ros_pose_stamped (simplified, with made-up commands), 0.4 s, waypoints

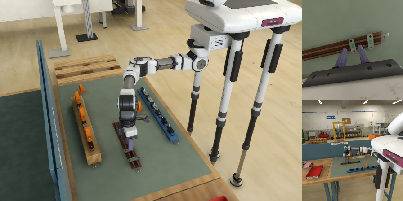R 761 346 908, 0 1 -100, 2 100 1, 34. Base. Camera 997 1178 1738, -31 -76 -57, -93 37 1
pose: {position: {x: 0.7607, y: 0.3465, z: 0.9084}, orientation: {x: -0.011, y: -1.000, z: -0.003, w: 0.002}}
gripper: {position: 0.0337}
base: {forward: 0.0000, left: 0.0000, turn_left: 0.000}

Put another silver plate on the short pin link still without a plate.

pose: {position: {x: 0.7605, y: 0.3465, z: 0.8844}, orientation: {x: -0.005, y: -1.000, z: -0.003, w: 0.001}}
base: {forward: 0.0000, left: -0.0002, turn_left: 0.000}
